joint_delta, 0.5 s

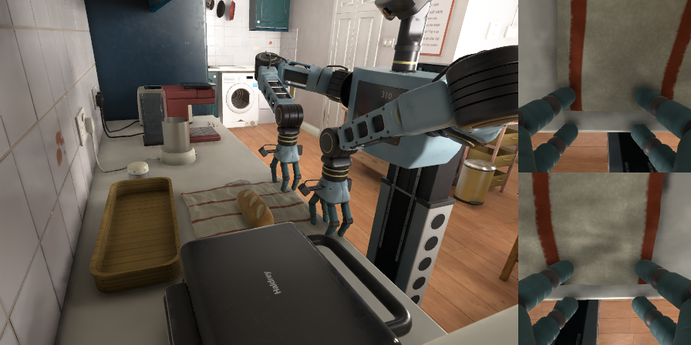R joints 106 47 -120 136 -95 70 -3, 315 -138 15, 0 0 -100, 0 -100 0, 50, tips 19 -33 131, 19 33 131, -19 33 131, -19 -33 131. L joints 117 38 -129 134 -89 60 -1, 320 124 15, 1 0 -100, 0 -100 0, 49, tips 19 33 131, 19 -32 131, -19 -32 131, -19 32 131. Torso joints 719. Base. Camera 729 671 442, -34 -85 -40, -93 36 3

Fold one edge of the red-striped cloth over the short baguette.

R498490505493507500502489t500506500i500494500m500494500r500506500 L496492506494505501501490t500495500i500505500m500506500r500493500 T499 B500500500
